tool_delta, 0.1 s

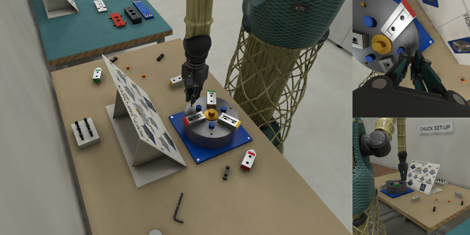R 69 691 696, 0 100 0, -83 0 56, 9. Base. Camera 832, 1 76 65, 100 -1 0

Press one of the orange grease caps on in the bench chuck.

R500502500500500500491 B500500500
